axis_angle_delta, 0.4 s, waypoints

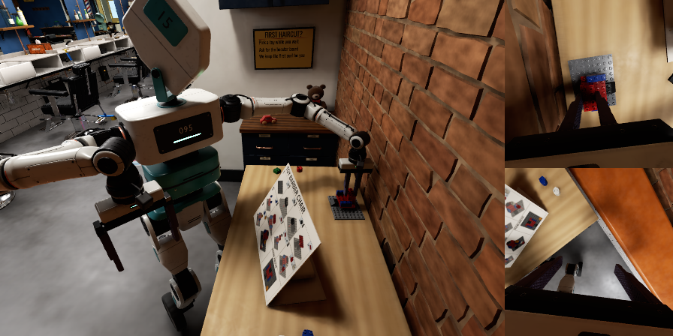R 420 -260 318, 0 0 -100, 0 -100 0, 128. L 438 585 74, 0 0 -100, -65 -76 0, 30. Base. Camera 944 -321 819, -68 50 -53, 62 79 -5

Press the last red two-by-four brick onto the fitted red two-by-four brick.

right position: 0.0 0.0 0.0
left position: -0.1 -0.2 -0.7; rotation: 0.70 -0.70 -0.12 0.1; gripper: 0.0
base: 0.0 0.0 0.0
